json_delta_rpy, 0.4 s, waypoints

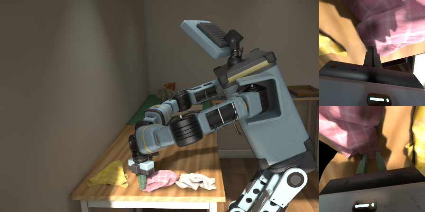R 529 101 804, 0 1 -100, 94 34 1, 23. L 527 248 793, 0 1 -100, -84 54 0, 2. Base. Camera 278 1466 1430, 12 -97 -22, -99 -11 -6

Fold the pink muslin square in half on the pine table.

{"right": {"position": {"x": 1.1, "y": 8.2, "z": 2.0}, "rotation": {"roll": -0.2, "pitch": -0.1, "yaw": -0.1}, "grip": 0.24}, "left": {"position": {"x": -1.6, "y": -0.1, "z": -2.1}, "rotation": {"roll": -0.5, "pitch": 0.2, "yaw": 0.1}, "grip": 0.00}, "base": {"forward": 0.0, "left": -0.1, "turn_left": 0.0}}
